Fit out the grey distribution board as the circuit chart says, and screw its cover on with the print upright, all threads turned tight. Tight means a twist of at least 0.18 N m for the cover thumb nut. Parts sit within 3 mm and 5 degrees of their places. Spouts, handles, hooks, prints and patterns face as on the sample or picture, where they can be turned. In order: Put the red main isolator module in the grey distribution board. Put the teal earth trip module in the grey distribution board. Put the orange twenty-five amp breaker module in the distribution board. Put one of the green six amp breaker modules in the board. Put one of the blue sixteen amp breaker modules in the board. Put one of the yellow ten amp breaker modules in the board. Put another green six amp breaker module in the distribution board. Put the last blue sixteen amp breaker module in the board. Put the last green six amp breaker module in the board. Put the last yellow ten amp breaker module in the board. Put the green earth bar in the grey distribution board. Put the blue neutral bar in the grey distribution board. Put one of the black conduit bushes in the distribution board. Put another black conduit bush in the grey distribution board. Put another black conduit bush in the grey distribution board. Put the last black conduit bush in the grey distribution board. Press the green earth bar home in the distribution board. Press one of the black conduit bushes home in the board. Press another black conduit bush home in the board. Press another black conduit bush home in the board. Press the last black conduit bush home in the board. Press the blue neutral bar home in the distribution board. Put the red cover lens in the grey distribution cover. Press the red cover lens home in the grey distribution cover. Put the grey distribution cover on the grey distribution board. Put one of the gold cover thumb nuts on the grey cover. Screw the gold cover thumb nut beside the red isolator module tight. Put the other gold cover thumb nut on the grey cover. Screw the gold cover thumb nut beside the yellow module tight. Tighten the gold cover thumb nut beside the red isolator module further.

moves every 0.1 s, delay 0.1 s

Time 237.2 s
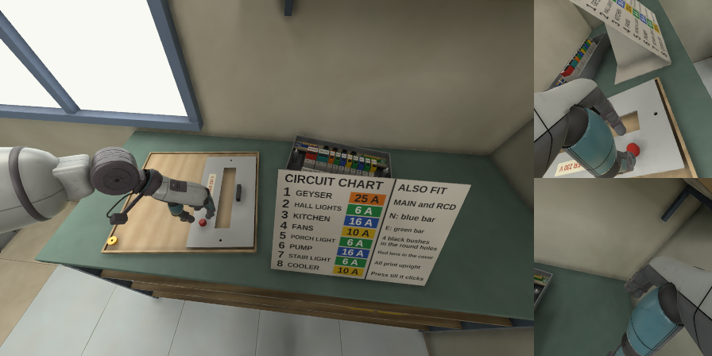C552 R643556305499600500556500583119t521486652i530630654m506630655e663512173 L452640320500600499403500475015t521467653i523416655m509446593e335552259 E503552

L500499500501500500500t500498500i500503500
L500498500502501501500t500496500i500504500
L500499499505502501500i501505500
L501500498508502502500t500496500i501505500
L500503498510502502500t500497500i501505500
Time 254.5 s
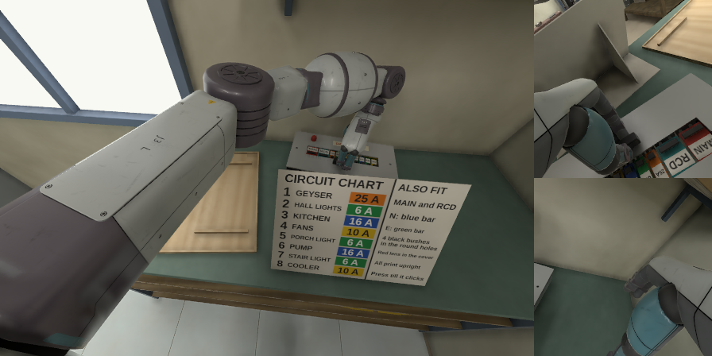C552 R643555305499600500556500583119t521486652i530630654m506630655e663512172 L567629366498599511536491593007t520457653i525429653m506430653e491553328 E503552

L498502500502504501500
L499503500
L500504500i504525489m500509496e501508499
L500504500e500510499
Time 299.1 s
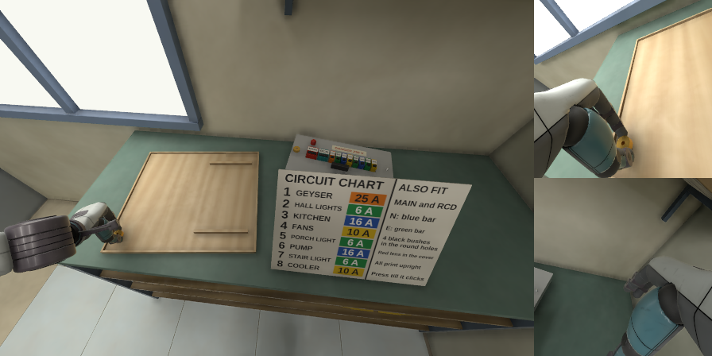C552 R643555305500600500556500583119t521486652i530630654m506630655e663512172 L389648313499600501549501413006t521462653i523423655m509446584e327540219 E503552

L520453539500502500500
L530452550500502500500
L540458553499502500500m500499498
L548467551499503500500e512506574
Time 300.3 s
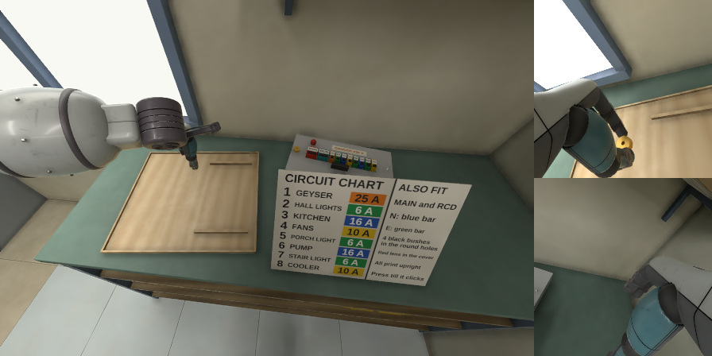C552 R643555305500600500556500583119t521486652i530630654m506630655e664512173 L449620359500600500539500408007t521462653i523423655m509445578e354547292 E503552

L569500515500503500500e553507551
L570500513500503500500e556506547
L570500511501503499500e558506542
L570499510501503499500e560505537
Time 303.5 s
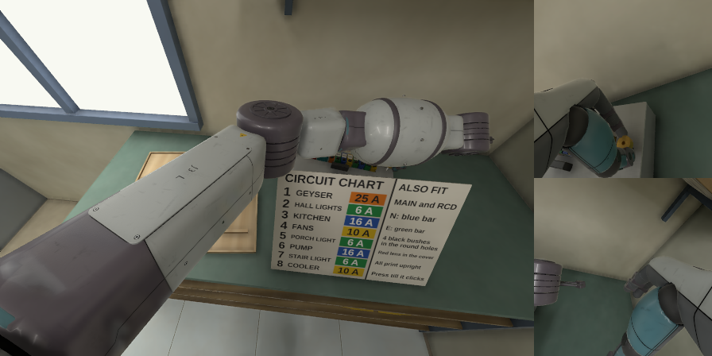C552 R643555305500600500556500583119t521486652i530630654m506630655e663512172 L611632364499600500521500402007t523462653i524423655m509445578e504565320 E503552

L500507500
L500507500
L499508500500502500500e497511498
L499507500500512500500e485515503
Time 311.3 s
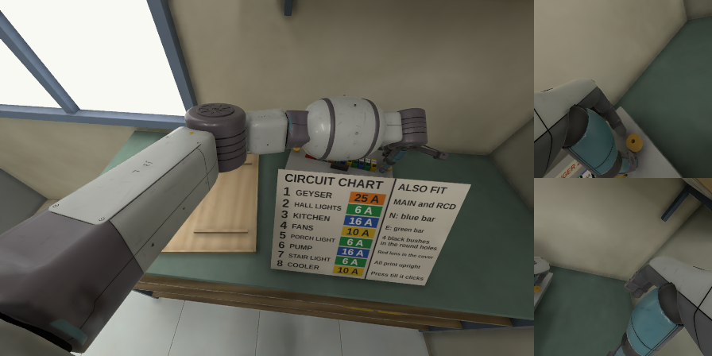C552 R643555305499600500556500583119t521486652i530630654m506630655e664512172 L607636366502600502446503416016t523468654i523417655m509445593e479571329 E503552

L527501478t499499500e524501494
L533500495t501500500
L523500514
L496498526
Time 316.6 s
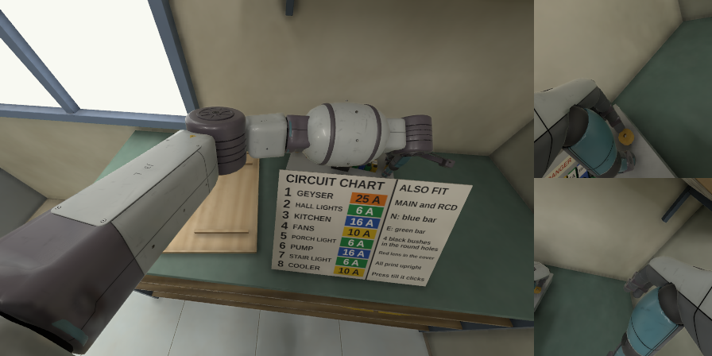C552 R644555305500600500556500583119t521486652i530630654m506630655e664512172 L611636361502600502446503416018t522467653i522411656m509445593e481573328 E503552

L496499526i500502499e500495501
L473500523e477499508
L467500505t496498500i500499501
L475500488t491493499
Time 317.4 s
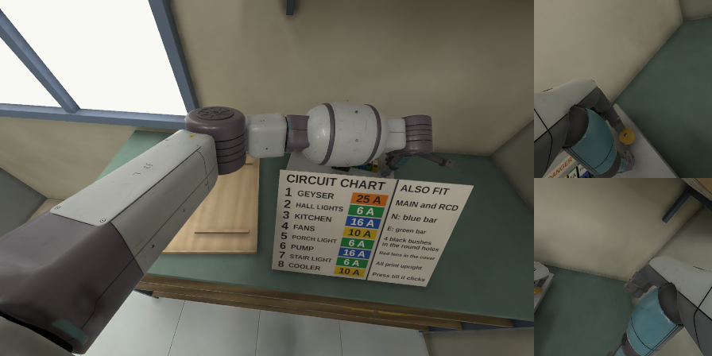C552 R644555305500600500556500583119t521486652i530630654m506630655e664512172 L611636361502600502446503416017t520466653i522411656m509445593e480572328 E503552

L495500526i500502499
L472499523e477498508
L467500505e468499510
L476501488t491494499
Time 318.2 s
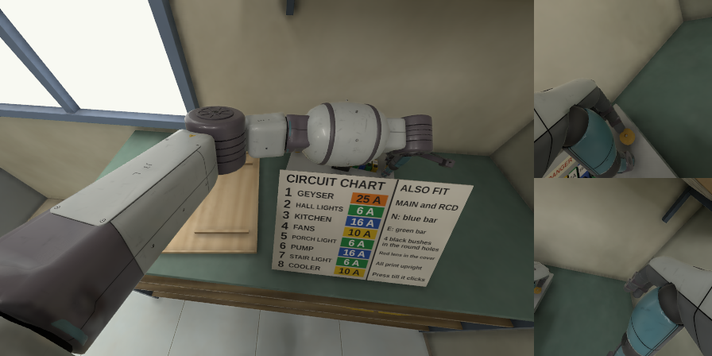C552 R643555305500600500556500583119t521486652i530630654m506630655e664512172 L611636361502600502446503416018t520467653i522411656m509445593e480572328 E503552

L495499527e500494502
L473499523e477498507
L467500505i500499500e468501508
L476500488t492493498e474502506
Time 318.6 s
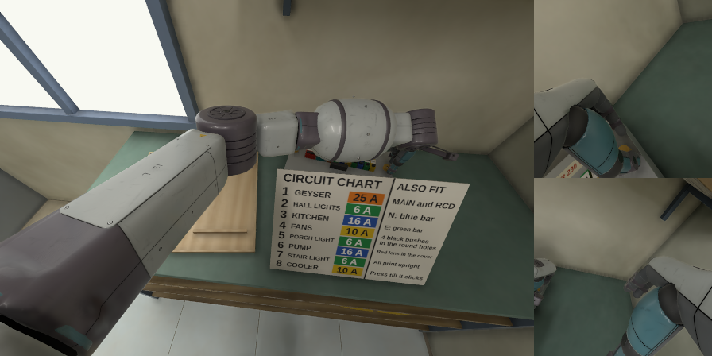C552 R643556305499600500556500583119t521486652i530630654m506630655e663512173 L611636367501600502445502416020t528473654i523418655m509445593e481571328 E503552

L504502475e500504499
L527501478t500499500e524502494
L534500495i501503500e532498492
L523501514i501508499
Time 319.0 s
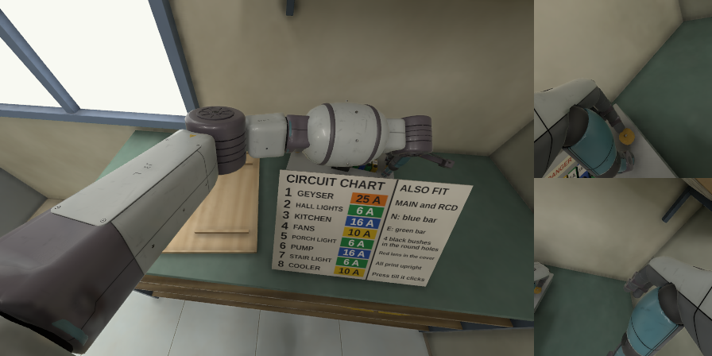C552 R644555305500600500556500583119t521486652i530630654m506630655e664512172 L611636361502600503446503416017t520466653i522411655m509445593e481572328 E503552

L495499526i500503500
L472499523
L467500506i500499500e469500509
L476500488t492494499e475500506
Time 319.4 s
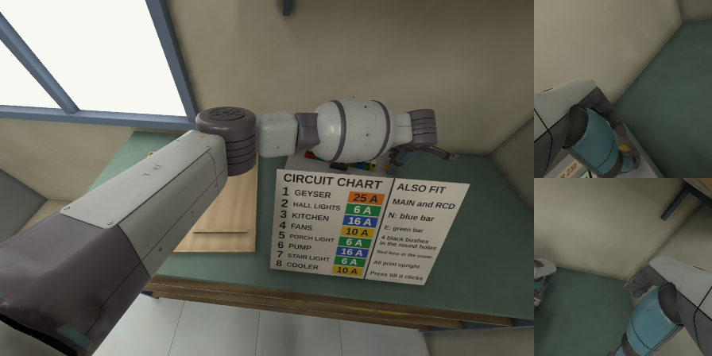C552 R643555305499600500556500583119t521486652i530630654m506630655e663512173 L611636367501600502445502416020t528472654i523418655m509445593e481572328 E503552

L505501475e501502499
L527501478t500499500e524501494
L533501495t501500500
L523501515i501508499
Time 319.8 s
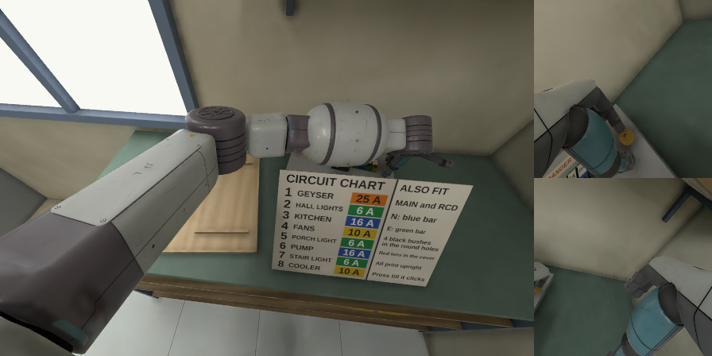C552 R643555305500600500556500583119t521486652i530630654m506630655e664512172 L611636361502600503446503416017t521466653i522411655m509445593e481572328 E503552

L495499526i500503500
L472499523i500501500
L467499505e469499509
L476501488t491494499e475500506
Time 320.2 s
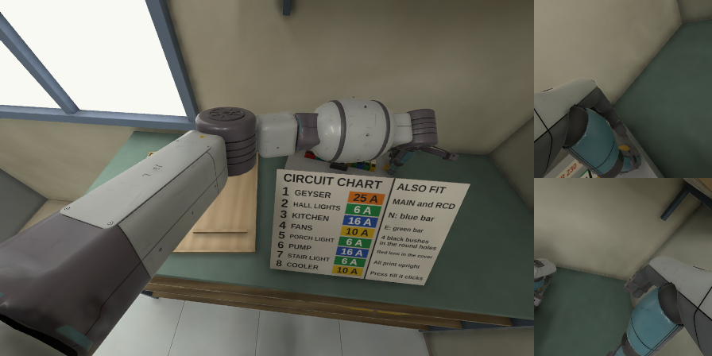C552 R643555305499600500556500583119t521486652i530630654m506630655e663512173 L611636367501600502445502416020t529472654i523418655m509445593e481572328 E503552

L505501476e501502499
L527502478t500499500e524502494
L533501494t501500500e532498492
L523501513i501507499
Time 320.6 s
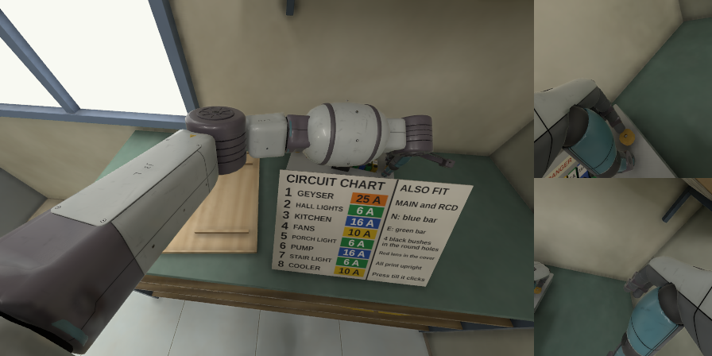C552 R643555305500600500556500583119t521486652i530630654m506630655e664512172 L611636361502600503446503416018t520466653i522411656m509445593e481572328 E503552

L495498527
L472500523
L467500505
L474502489e474501507
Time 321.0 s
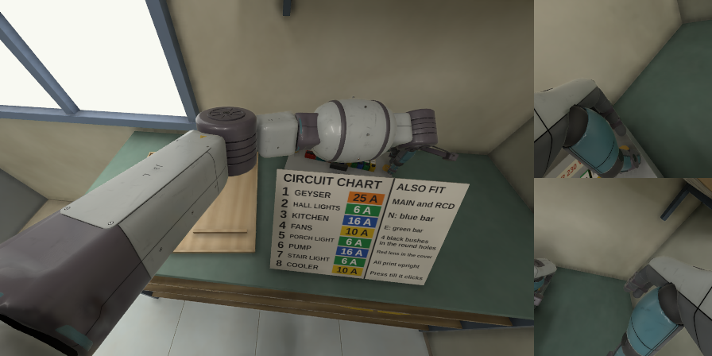C552 R643556305499600500556500583119t521486652i530630654m506630655e663512173 L612636367501600502445502416017t532469654i523417655m509445593e481572328 E503552

L502502477t494497499
L527500478t499499499
L534500495
L524501513
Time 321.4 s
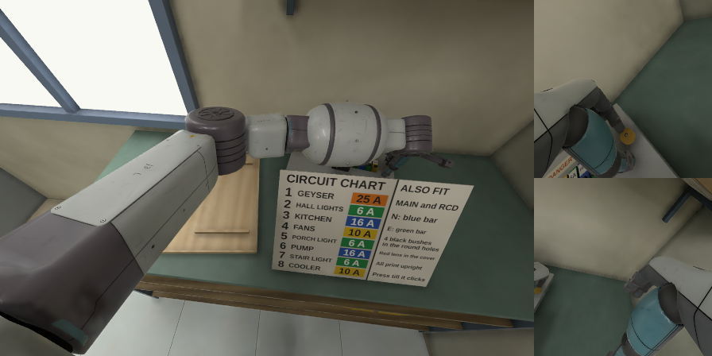C552 R644555305500600500556500583119t521486652i530630654m506630655e664512172 L611636361502600503446503416017t521466653i522411656m509445593e481572327 E503552

L496499526e500494502
L473499523e477495508
L467499506
L475500488t490495500
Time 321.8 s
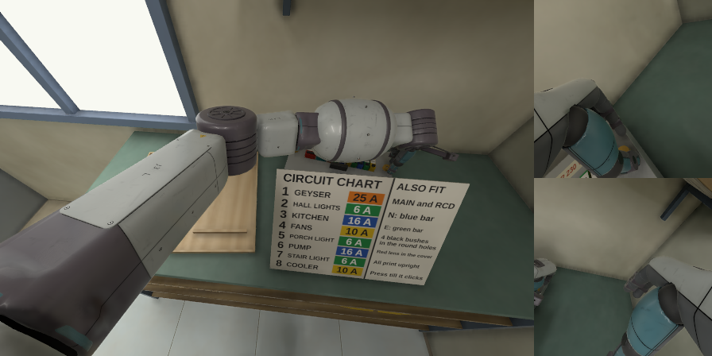C552 R643555305499600500556500583119t521486652i530630654m506630655e663512173 L612636367501600502445502416019t530472654i523417655m509445593e481571328 E503552

L503502476
L526501477t500499500
L527500489i500502500e525497494
L515500502i501508499e514495498
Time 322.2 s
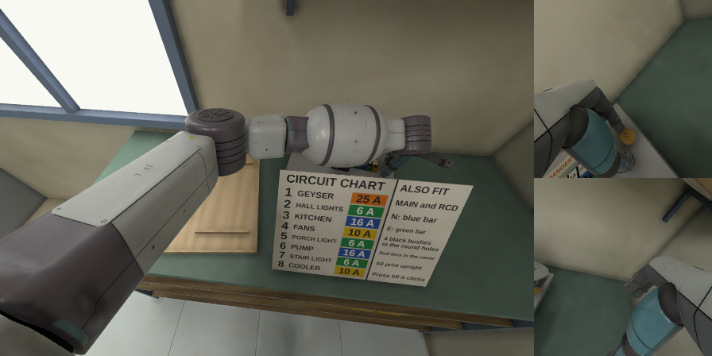C552 R644555305500600500556500583119t521486652i530630654m506630655e664512172 L610636361502600503446503416018t520467653i522411656m509445593e480573327 E503552

L497498513
L489500510i500501500
L491499507i500499500
hold
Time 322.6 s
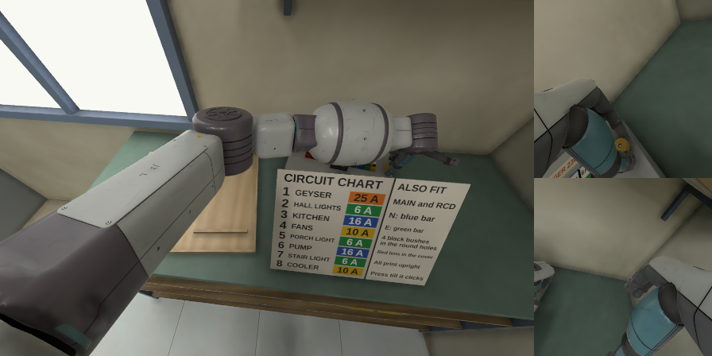C552 R643555305499600500556500583119t521486652i530630654m506630655e663512172 L611636363501600502445503416014t521466653i523418655m509445593e481572328 E503552

hold
hold
L500497500
L498493500
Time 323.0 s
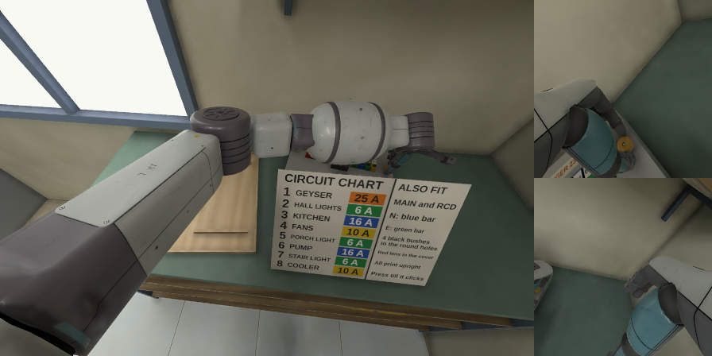C552 R643555305499600500556500583119t521486652i530630654m506630655e663512173 L611636364501600502445503416014t521466653i523417655m509445593e480572328 E503552

L499488500
L500485500
L501487500
L500492500
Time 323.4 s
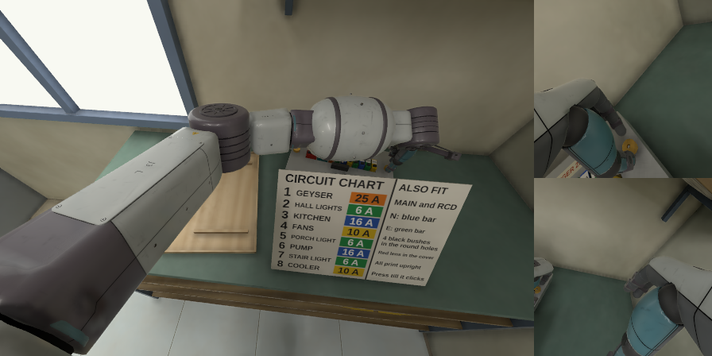C552 R643555305500600500556500583119t521486652i530630654m506630655e664512172 L611631364502600502445503416014t521466653i523417655m509445593e480570328 E503552

L500496500
L500497500
L500498500
hold
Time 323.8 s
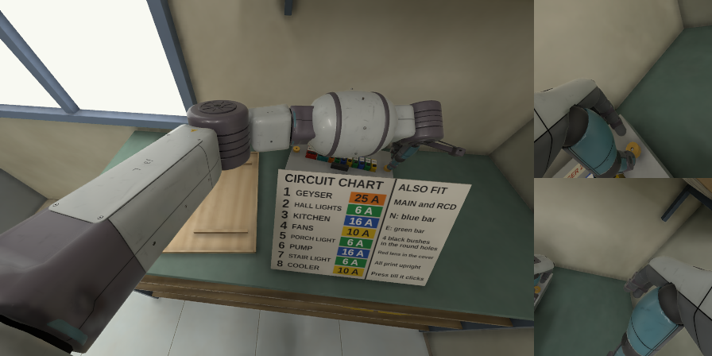C552 R643555305499600500556500583119t521486652i530630654m506630655e663512172 L611629364501600502445503416014t521466653i523417655m509445593e480569329 E503552

hold
hold
Lt500502501i500498501
Lt500512502i499486502
Lt499528502i498470501
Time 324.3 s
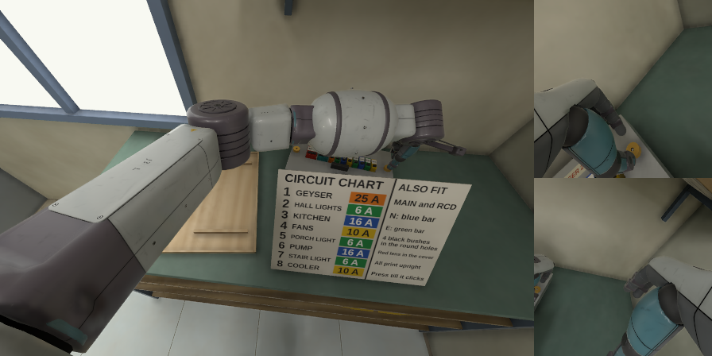C552 R643555305499600500556500583119t521486652i530630654m506630655e663512172 L611628364501600502445503416017t521468654i523415656m509445593e480569329 E503552

Lt501535500i499463498
Lt501534497i500470496
hold
hold
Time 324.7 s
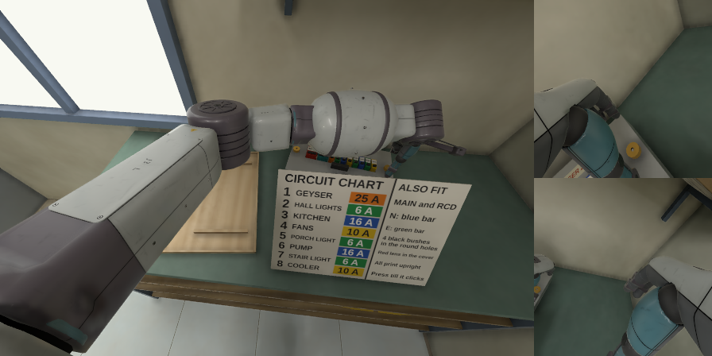C552 R643555305499600500556500583119t521486652i530630654m506630655e663512172 L611629364501600502445503416078t522508654i521374654m509445593e480569329 E503552

hold
hold
Le501490502
Le501478505
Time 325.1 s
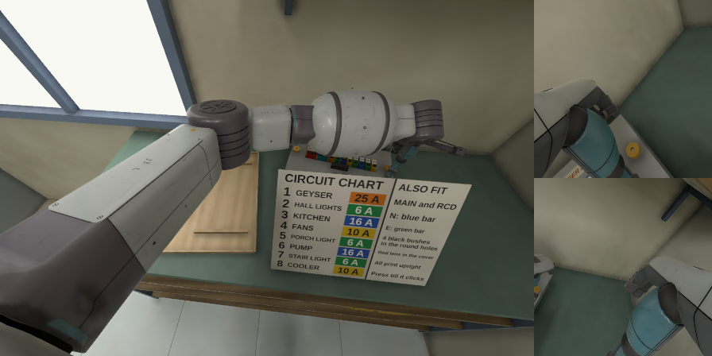C552 R643555305500600500556500583119t521486652i530630654m506630655e663512172 L611629364501600502445503416084t522513652i522371653m509445593e480569329 E503552

L500499500e502471506
Le503471505
Le504470504
Le505473503
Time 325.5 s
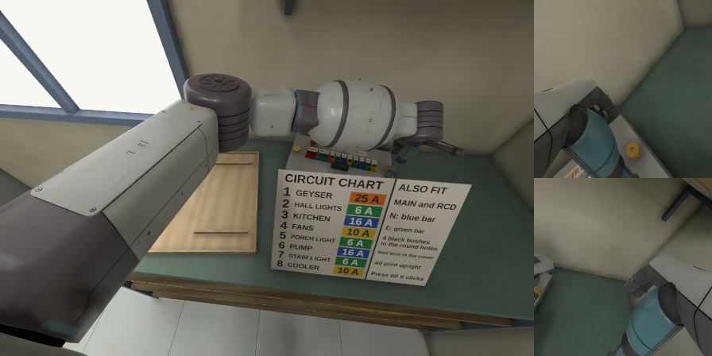C552 R643555305500600500556500583119t521486652i530630654m506630655e663512172 L611629364501600503445503416084t522513652i522371653m509445593e481558331 E503552

hold
hold
hold
Lt500496501
Lt500492501i500503501
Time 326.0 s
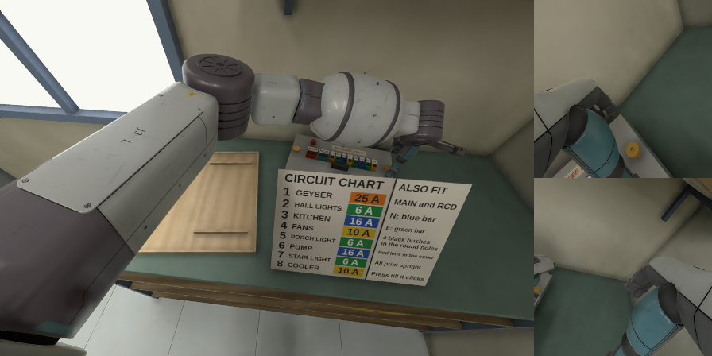C552 R643555305499600500556500583119t521486652i530630654m506630655e663512172 L611628364501600502445503416084t522513652i522371653m509445593e482551332 E503552

L500499500500499500500t500490501i500506502e500506499
L500499500500497500500t500490500i500509501e501510498
L500499500500495500500t499490500i500510501e502512498
L500499500500492500500t499490500i500510500e504517497
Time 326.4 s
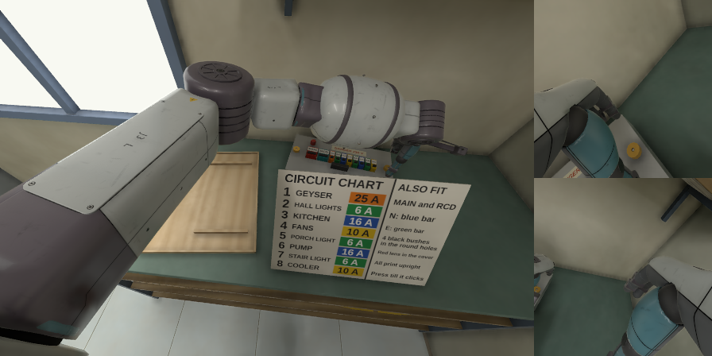C552 R643555305500600500556500583119t521486652i530630654m506630655e663512173 L611628364501600502448503415067t522500653i522380655m509445593e482553331 E503552

L500500500500489501500t499490500i499509500e507522494
L500500500499485501500t500490497i499510500e511522492
L500500500499482500500t501490490i500510496e515521491
L499500501499480500500t502489484i501510491
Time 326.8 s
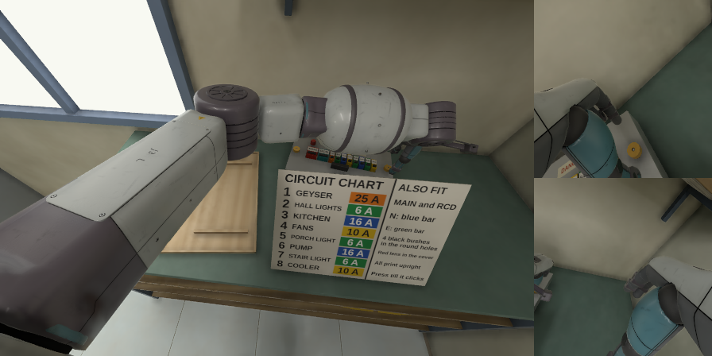C552 R643555305500600500556500583119t521486652i530630654m506630655e663512172 L611628364501600501465501406047t521487652i521393655m509445593e485562329 E503552

L500500501500479501500t502492484i502509487
L499504501500480501500t502494490i503508485
L500508500499481501500t501493496i503508490
L499509501499482501500t500497499i500501499
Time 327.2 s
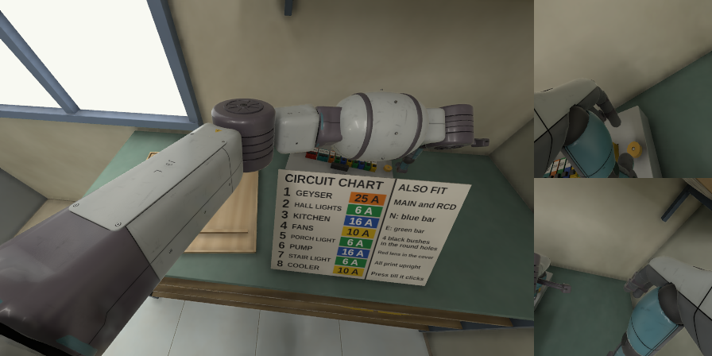C552 R643555305500600500556500583119t521486652i530630654m506630655e663512173 L610629364500600499494499400028t524475634i524407638m509445593e492566325 E503552

L500509500500484500500t500497498i499500502m500500499
L500511500501488500500t500504500i500499498m499500500
L500511500500492501500t500501500i501502497
L499509500500495501500t500497501i501503498m500500501
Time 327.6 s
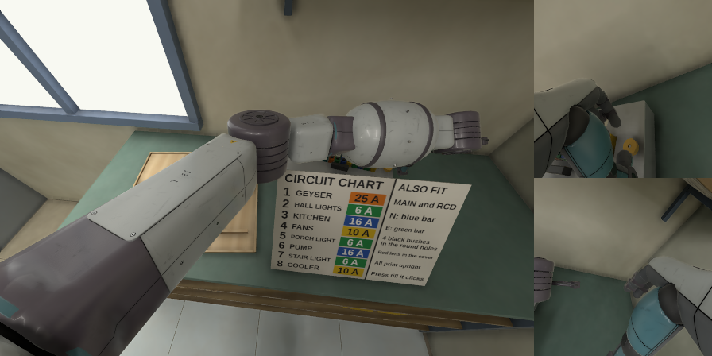C552 R643555305500600500556500583119t521486652i530630654m506630655e663512173 L610633364500600499516499401026t524474633i524409636m508445592e499570321 E503552

L500507500500497500500t500496500i500504500e505500498
L500505500500498500500t500498499i500503499m500500499
L500503500t500495498i501506498m500500496
Lt500499500i500501500m500501500
